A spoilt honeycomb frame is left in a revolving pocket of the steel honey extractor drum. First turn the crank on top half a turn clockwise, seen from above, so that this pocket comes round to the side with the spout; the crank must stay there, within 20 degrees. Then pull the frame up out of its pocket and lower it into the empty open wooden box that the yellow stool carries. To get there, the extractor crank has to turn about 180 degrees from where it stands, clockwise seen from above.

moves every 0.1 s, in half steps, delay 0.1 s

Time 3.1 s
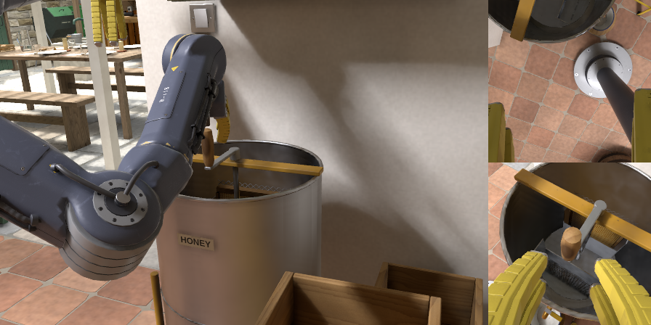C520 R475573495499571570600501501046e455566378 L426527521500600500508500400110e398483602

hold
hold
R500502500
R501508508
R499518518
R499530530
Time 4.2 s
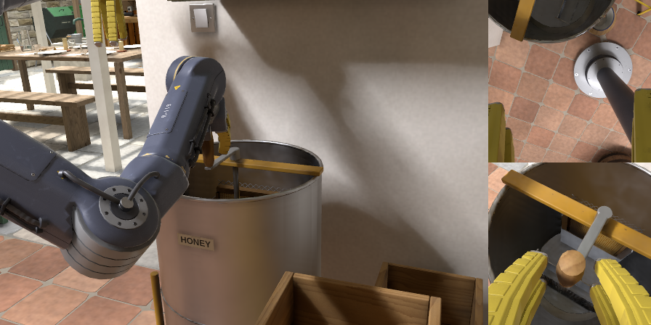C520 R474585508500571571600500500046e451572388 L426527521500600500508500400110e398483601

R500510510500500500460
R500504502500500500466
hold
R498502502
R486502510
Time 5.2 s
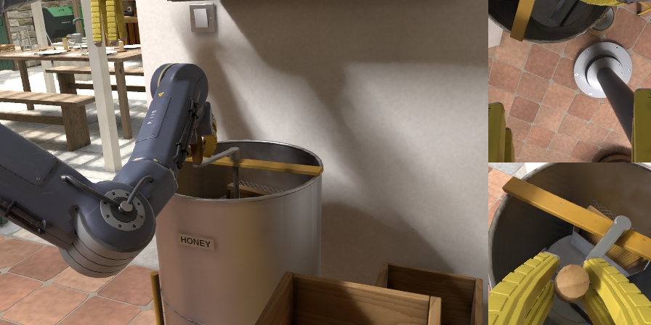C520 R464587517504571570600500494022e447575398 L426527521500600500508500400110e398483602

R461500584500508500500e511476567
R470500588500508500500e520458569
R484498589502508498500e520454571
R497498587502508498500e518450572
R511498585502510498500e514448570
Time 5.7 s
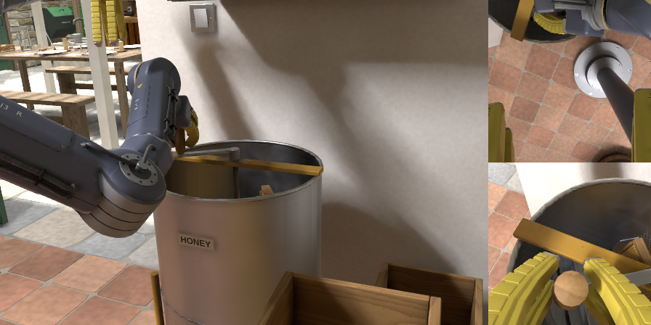C520 R457587540511571570599500484023e451565417 L426527521500600500508500400110e398483601

R524496583506510499500e509452566
R537496578509512497500e508452558
R553494570511514496500e501460553
R567494560513514496500e498468544
R568498553513512496500e493476539
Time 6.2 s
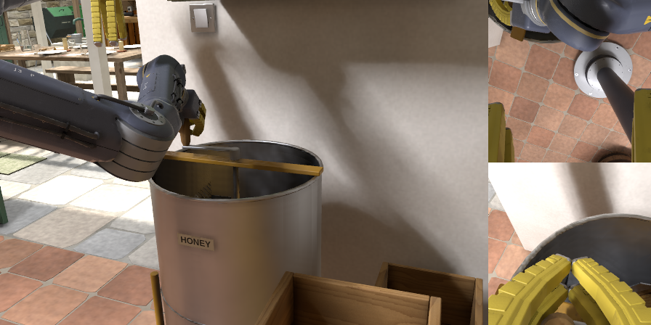C520 R465587562520566573596500473000e451554434 L426527521500600500508500400110e398483601

R495500495498498500500e501502496
Re507514473
R488502478500496502500
hold
R505500497
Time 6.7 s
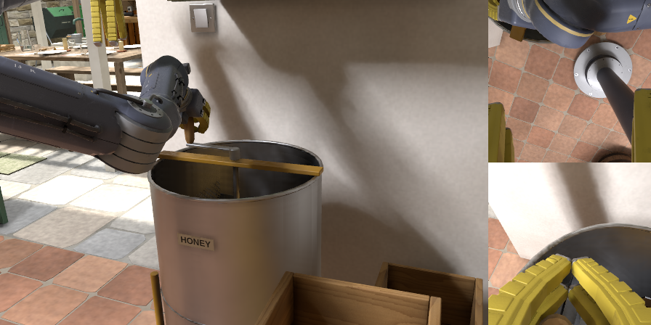C520 R465587564522565573596500471000e451554434 L426527521500600500508500400110e398483601

R505500497500498500540
R505500497500500500540
R505500497500500500540
R505500497500500500540
R502500498500498500540
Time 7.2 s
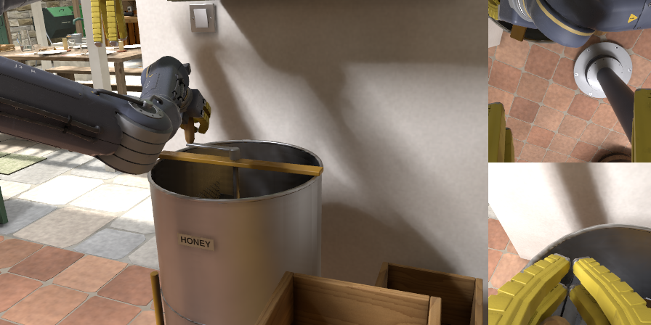C520 R466587563522565573596500472014e451554434 L426527521500600500508500400110e398483602

R500500498500498500529
hold
hold
hold
R496500497500496500500
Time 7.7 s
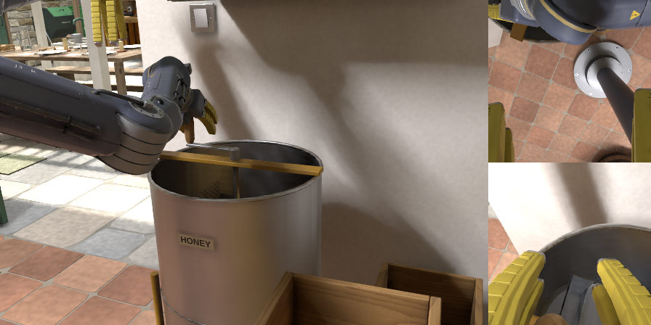C520 R466587563521565573596500472051e451554434 L426527521500600500508500400110e398483602

R495500493502490500500
R492500488502480500500
R489498484504472501500
R487498479506468499500
R486498477506464499500
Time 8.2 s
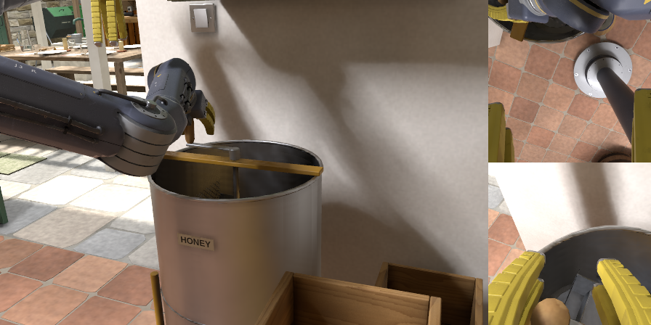C520 R464586560509563577599500489051e455554427 L426527521500600500508500400110e398483602

R485498479506464501500
R485498481504468501494
R489500484504474501500
R492500488504480501500
R497500493
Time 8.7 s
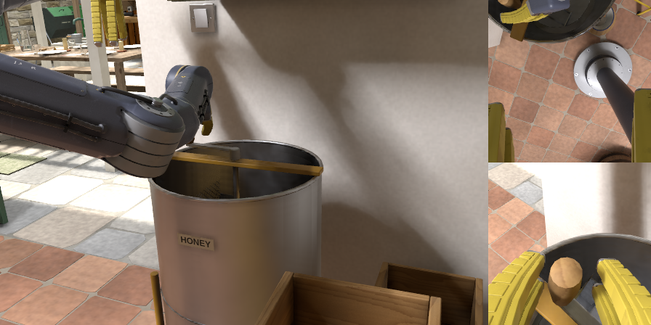C520 R460586555486559579598500517051e458552422 L426527521500600500508500400110e398483602

R498500498500496502500
hold
R500500500500500500460
R500500500500500500460
R500500500500500500461
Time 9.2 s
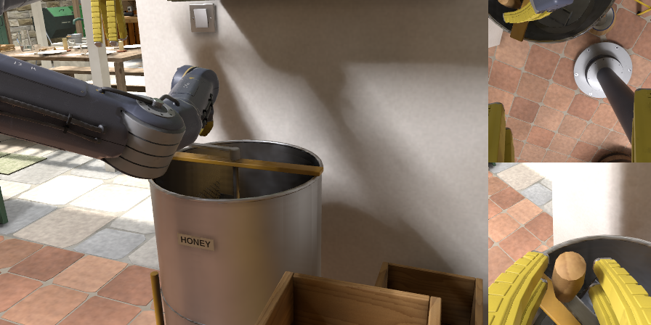C520 R460586554483559579598500521034e458552422 L426527521500600500508500400110e398483602

hold
hold
hold
hold
hold
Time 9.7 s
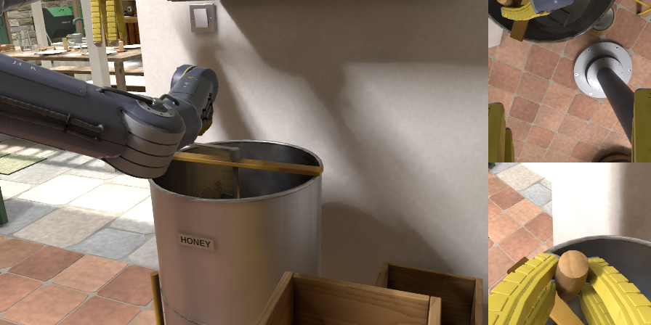C520 R460586554483559579598501520020e458552422 L426527521500600500508500400110e398483602

hold
R506504509500500500500
R513504519500502500500
R525504531502506498500
R534502538504508499500
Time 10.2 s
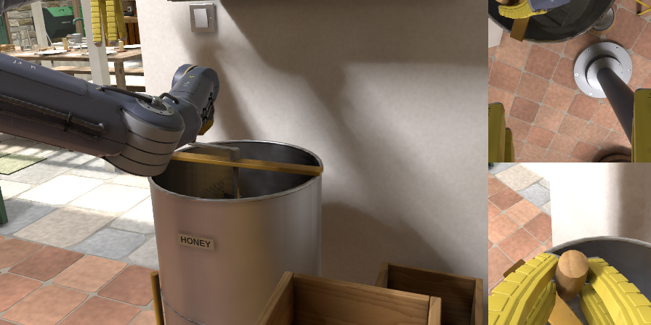C520 R461586556484559579598501519020e457551424 L426527521500600500508500400110e398483602

R543502542504514501500
R551500544506518501500
R558500539506522499500
R561498533506524499500
R565496526506526499500
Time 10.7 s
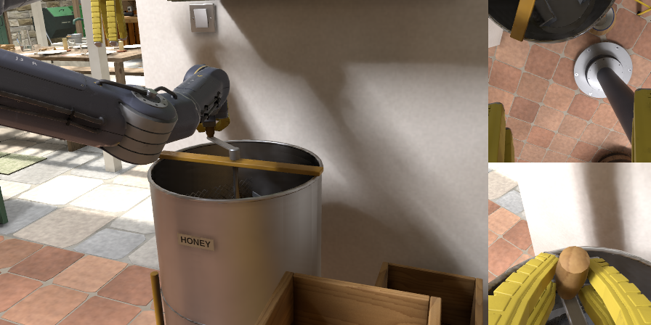C520 R474586567497557582600500504020e453550435 L426527521500600500508500400110e398483601

R568496520508528499500
R569494512508530499500
R566494506507530497500
R563492499507528497500
R558492496507524495500 L500500500
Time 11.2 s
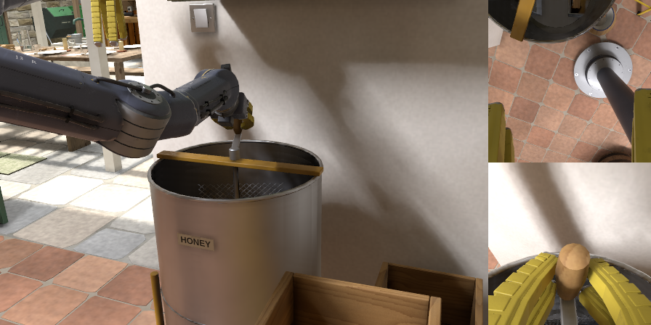C520 R493587570521553582597501475020e450550441 L426527521500600500508500400110e398483601

R546492494505520495500
R533490498503516496526
R518490501503508496500
hold
R503490509
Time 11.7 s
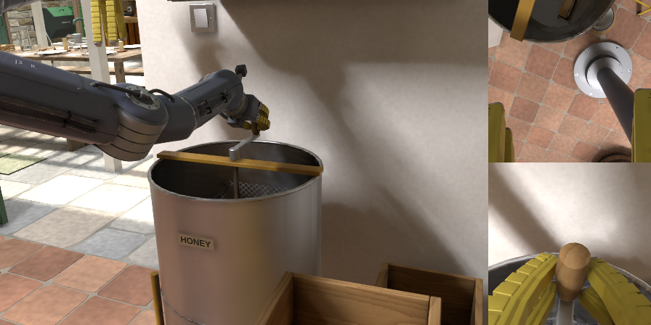C520 R503587567536551578591501458019e449551441 L426527521500600500508500400110e398483601

hold
hold
hold
R498500500
hold
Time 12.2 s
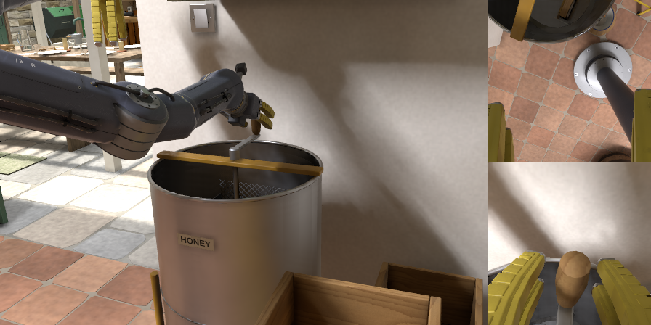C520 R504586568536550579591500458051e449551442 L426527521500600500508500400110e398483601

R500500500
hold
R500500500
R494496487496500501500
R484490467491500505500
R474480441487500506500
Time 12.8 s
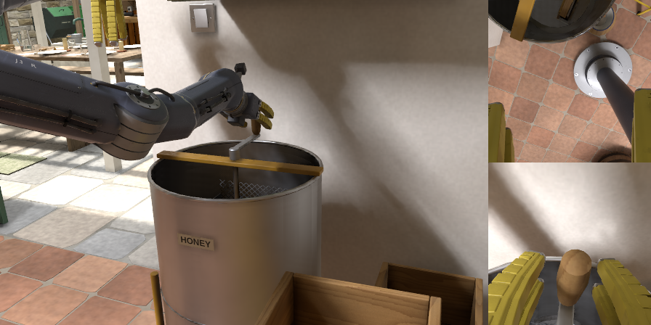C520 R502585566536552578591500458051e451551438 L426527521500600500508500400110e398483601

R465476421483496507495
R463480420478488510500
R465488431476478510490
R473496446478470508500
R479502458481466507489
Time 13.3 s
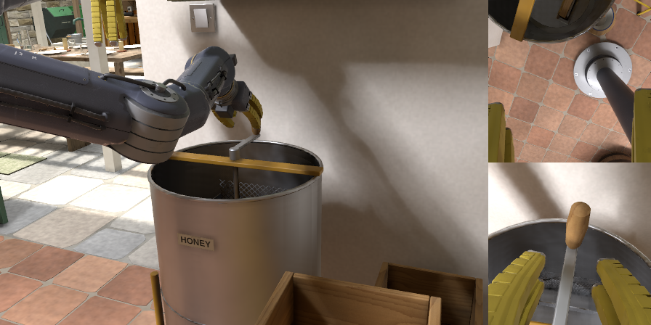C520 R494580549527566571594499466046e461546422 L426527521500600500508500400110e398483602

R482504466481466507500
R483506469481466505494
R484506467481466503500
R484506467481466503494
R483504469482466501500
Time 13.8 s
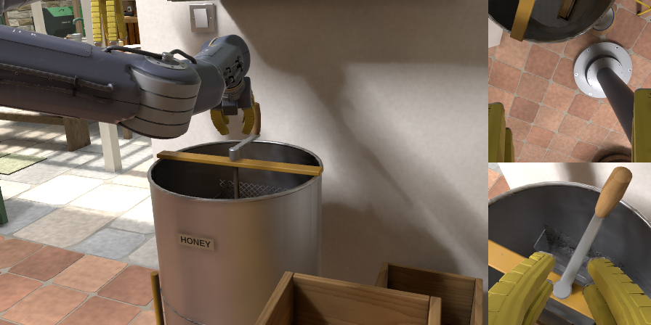C520 R489582537501579561600500499029e466534418 L426527521500600500508500400110e398483601

R484504467480466499493
R484506467480466499500
R484504467482466497494
R484506467483466495500
R484506467481468495494
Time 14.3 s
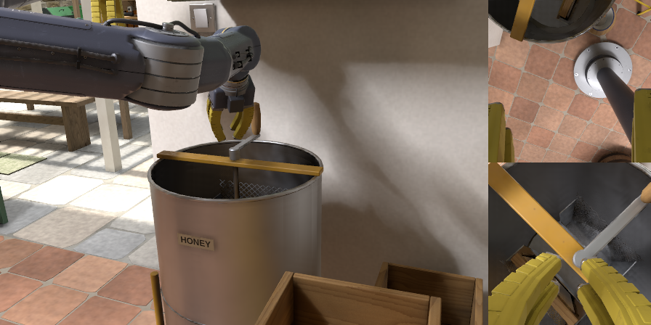C520 R484583528486589544595500531016e468525420 L426527521500600500508500400110e398483601

R484504467481468493500
R486504467483466491497
R486506467483466491500
R485510469483468491494
R486518473486468489500
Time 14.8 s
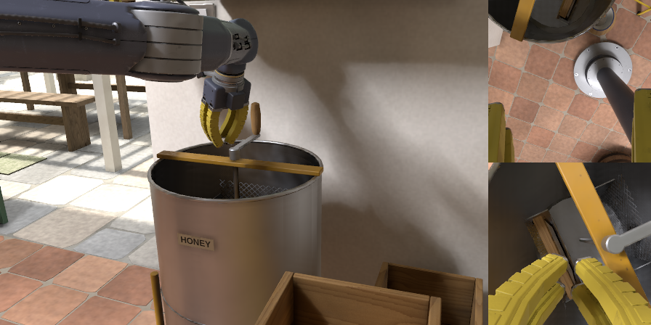C520 R480585519483596524580500559004e469517422 L426527521500600500508500400110e398483601

R488532476486468487500
R493552483486468485500
R498568489486468485500
R499580494486470485500
R500584498489472484500e479538537
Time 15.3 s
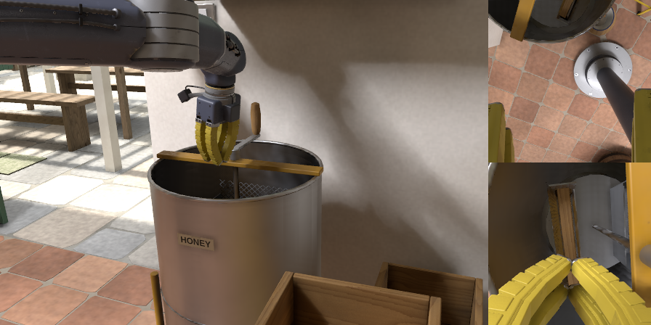C520 R478598514490599507559500581000e466518429 L426527521500600500508500400110e398483601

R500572500491476484500
R500554500494482489500
R500530500497490493500
hold
hold
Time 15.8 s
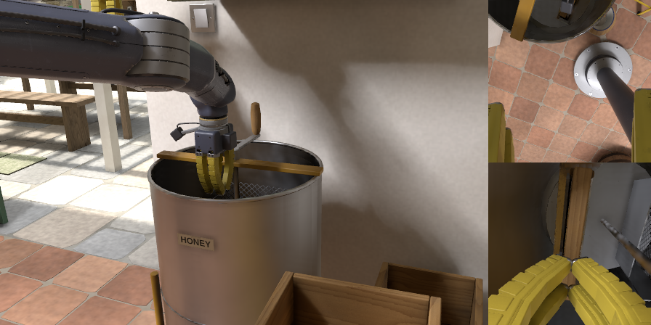C520 R478613514500600500544500590000e463524434 L426527521500600500508500400110e398483601

hold
hold
R500528498
R500556498
R498568498
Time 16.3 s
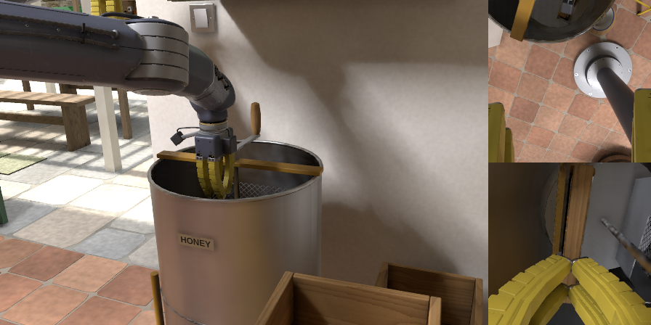C520 R478619513500600500544501590000e461528435 L426527521500600500508500400110e398483601

R500564498
R500552498
R500536500500500500516
R500518502
hold
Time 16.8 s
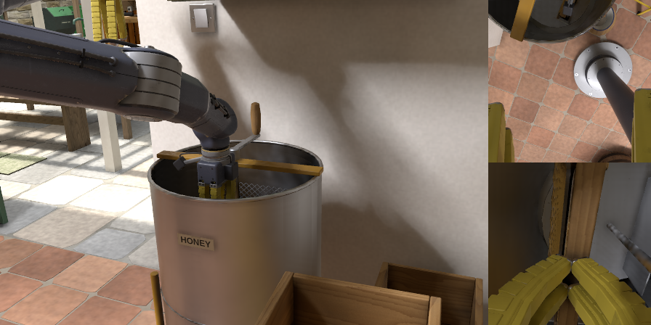C520 R478631513499600499544501590000e458537438 L426527521500600500508500400110e398483601

hold
R498502498
hold
R495504493500500500520
R498504498
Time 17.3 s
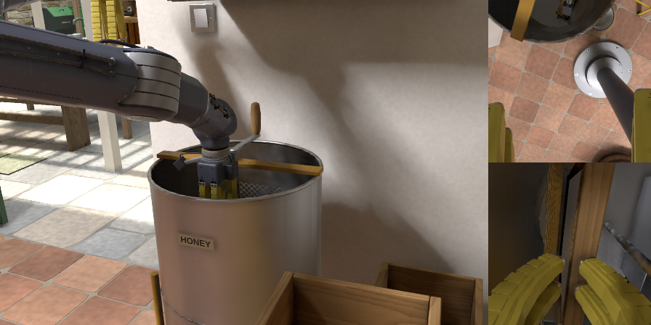C520 R478631514500600501544499590015e458536438 L426527521500600500508500400110e398483602

R498506500498500502520
R498508500
R498512500498500502505
R502514502500498500500
R501518504502498498493
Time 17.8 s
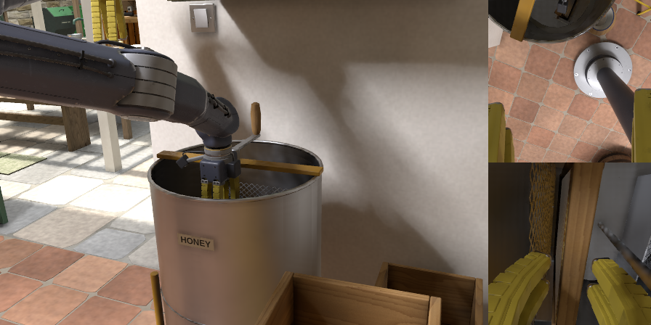C520 R480631518500600501544499590042e455537441 L426527521500600500508500400110e398483601

R502520502
R502518502502500498484
R497514493498500500500 L500500500
R494508487496500501500
R495502491496500501500
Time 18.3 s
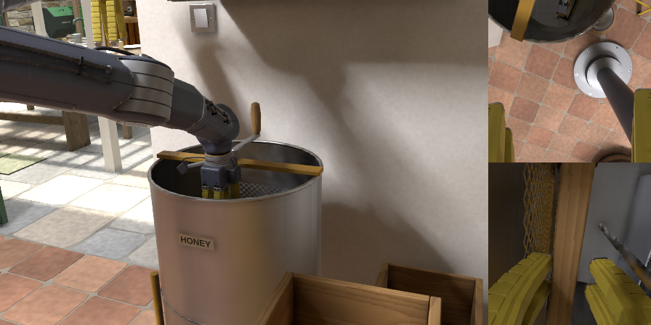C520 R479635517500600501544499590028e454540442 L426527521500600500508500400110e398483601

hold
hold
R500498498500500500472
hold
hold
hold
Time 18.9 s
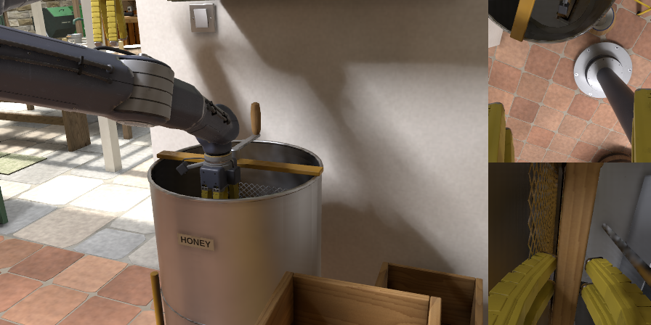C520 R479635516500600500544500590024e454540442 L426527521500600500508500400110e398483601

hold
hold
R500502500
hold
hold
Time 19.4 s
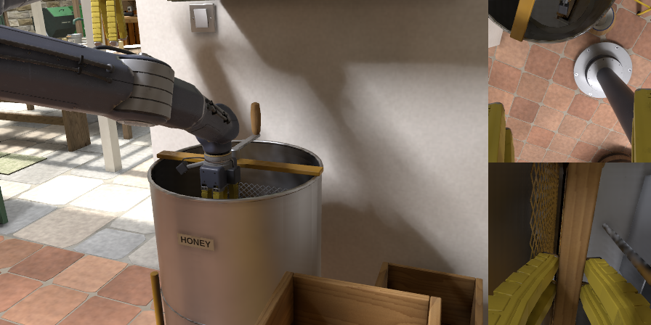C520 R479634516500600500544500590022e454539442 L426527521500600500508500400110e398483601

R500486500
R500468500
R500450500
R498432498
R500410498
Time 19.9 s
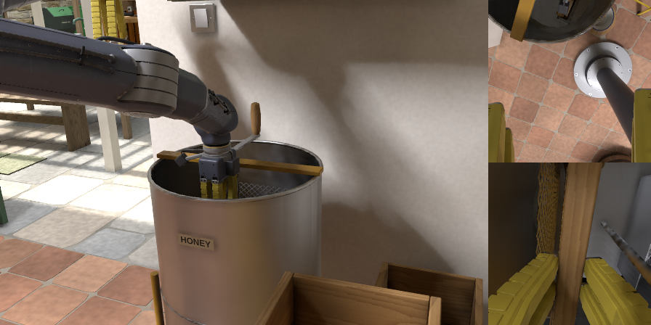C520 R479625516501600500544500590021e458533439 L426527521500600500508500400110e398483601

R500396500e526438480
R500390500500500502500e524434482
R500388500e521426487
R500386500e516422489
R500384500e512422490
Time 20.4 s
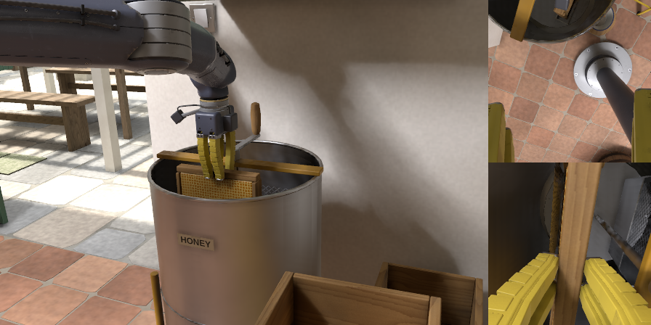C520 R479597516500600500544500590021e465514434 L426527521500600500508500400110e398483601

R498384500e508422491
R500386500e505424493
R500386500e501424494
R500388500e497424495
R501388496e495426495
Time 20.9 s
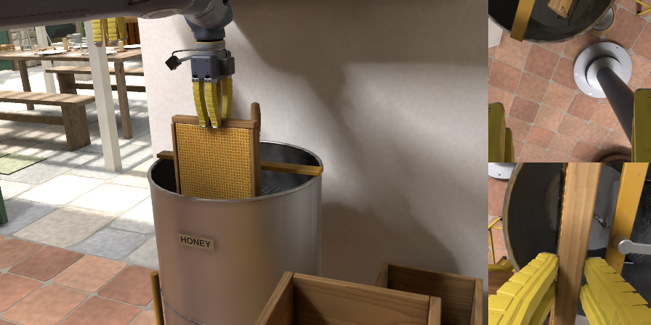C520 R479567516500600500544500590021e466494431 L426527521500600500508500400110e398483601

R504390490500504500500e494428489
R510394475500510500500e498430475
R520404455500516500500e503436458
R530426432500524500500e509450437
R537450415498532502500
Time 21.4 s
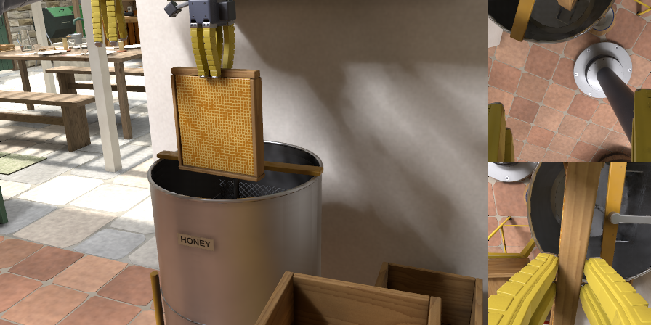C520 R483541506500600500555499584021e466477421 L426527521500600500508500400110e398483601

R541472406498534502500
R542486402500536500500
R542494402500536500500
R542494402500536502500
R542496402500536502500
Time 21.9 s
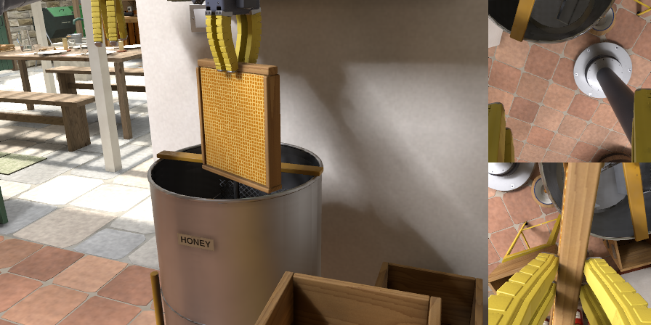C520 R495538479500600500580500560021e470474396 L426527521500600500508500400110e398483601

R544496402500536500500
R544500402500536500500
R542504402498536500500
R542510402498536500500
R541512404500536500500
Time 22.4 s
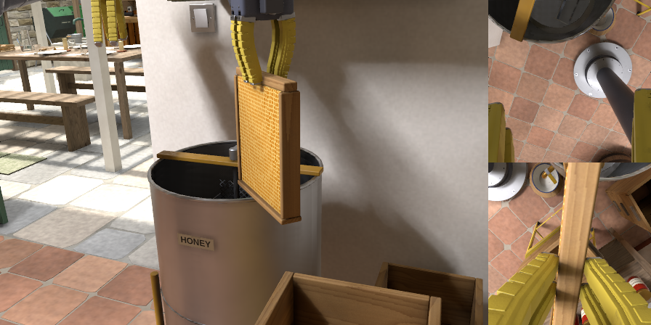C520 R507540452500600499596500528021e470476374 L426527521500600500508500400110e398483601

R541516404500536500500
R541522404500536500500
R541526406500534500500e491532435
R539530407500534500500e490534441
R538534409500534500500e489528447
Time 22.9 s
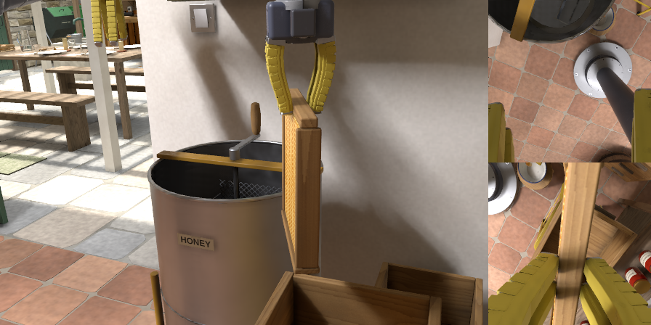C520 R518548425500600500600500494021e468483356 L426527521500600500508500400110e398483601

R538536411500534500500e488526453
R538536413500532500500e487526457
R535534419498530498500e488524463
R528526434498524498500e491518472
R518514456500516500500e495512483
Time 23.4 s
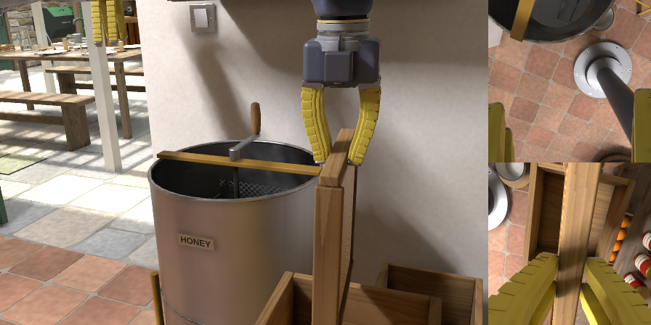C520 R528559403500600500594500466021e465491345 L426527521500600500508500400110e398483601

R508504479500508500500e497504491
R503496494e498498498
Re500496500
hold
hold
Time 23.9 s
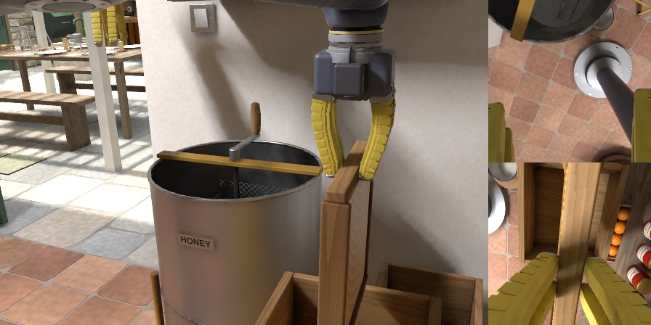C520 R529560400500600500593500462021e464492344 L426527521500600500508500400110e398483601

hold
hold
R498492502
hold
hold
hold
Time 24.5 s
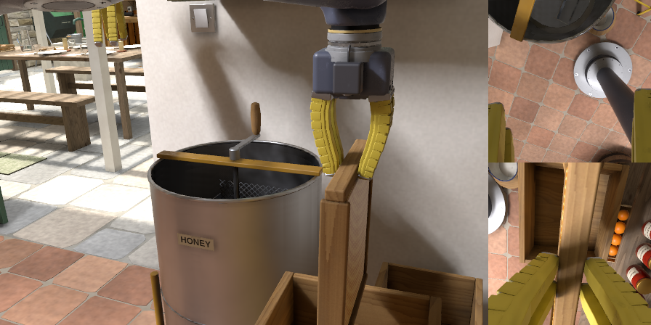C520 R529560400500600500593500462021e464492344 L426527521500600500508500400110e398483601

R500514500
R500534500
R500560498
R500576500
R500588500
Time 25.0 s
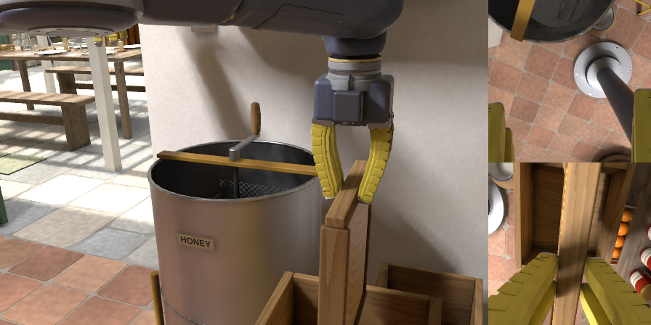C520 R529571400500600500593500462021e465496344 L426527521500600500508500400110e398483601

R500592500
R498586500
R498576500
R500554500
R500534500
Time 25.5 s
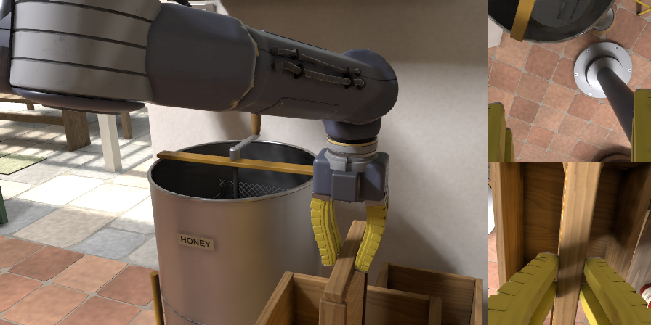C520 R529597400500600500593500462021e466513347 L426527521500600500508500400110e398483601

R500518500
R498514500
R500504500
hold
hold
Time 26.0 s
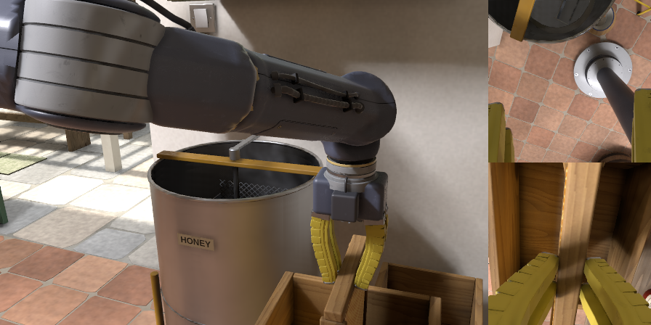C520 R529600400500600500593500462021e466515347 L426527521500600500508500400110e398483601

R498502500500500500538
hold
R500502500
hold
hold
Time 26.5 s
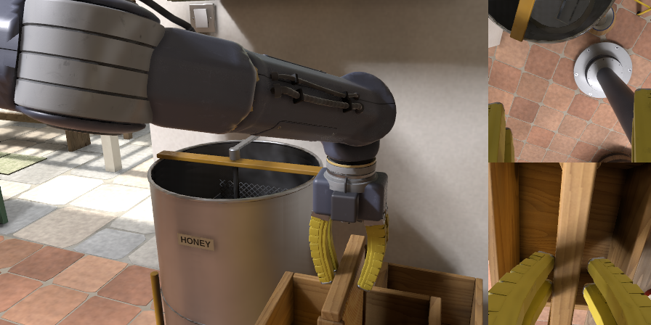C520 R529600400500600500593500462038e466516347 L426527521500600500508500400110e398483601

hold
hold
hold
R500490500
R500472500
R500448500
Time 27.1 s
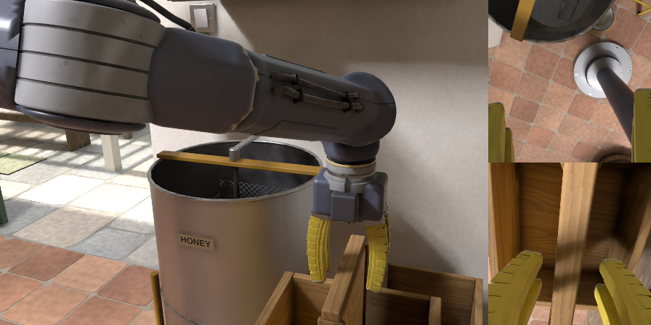C520 R529599400500600500593500462056e466514347 L426527521500600500508500400110e398483601

R500426500
R500412500
R500408500
R500420500
R500440500
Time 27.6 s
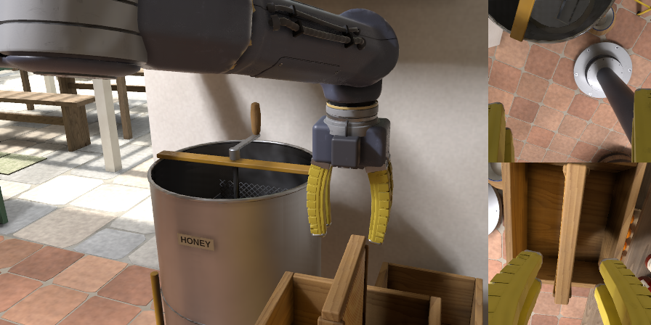C520 R529580400500600500593500462056e465503344 L426527521500600500508500400110e398483601

R500464500
R500486500
hold
hold
hold
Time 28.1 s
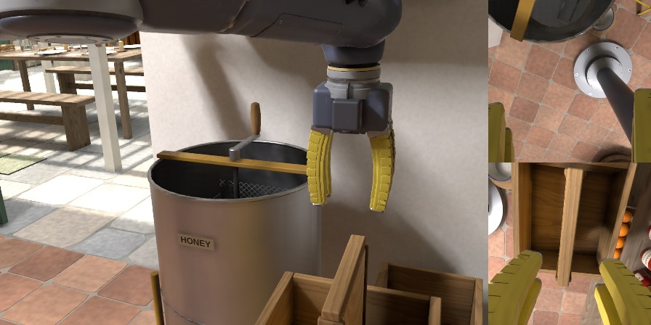C520 R529571400500600500593500462056e465498344 L426527521500600500508500400110e398483601

hold
hold
hold
hold
hold
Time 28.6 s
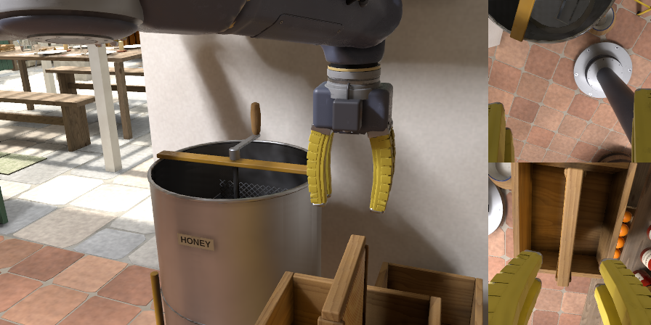C520 R529571400500600500593500462056e465498344 L426527521500600500508500400110e398483601

hold
hold
hold
hold
hold
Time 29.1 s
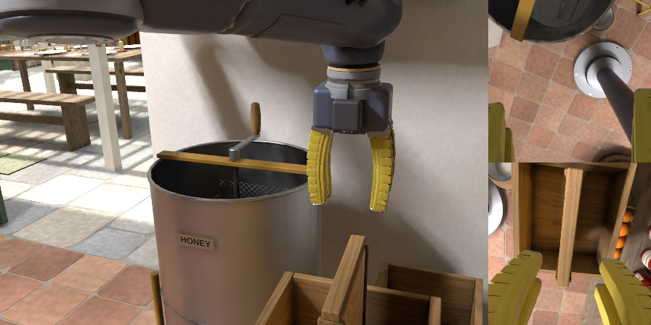C520 R529571400500600500593500462056e465498344 L426527521500600500508500400110e398483601

done
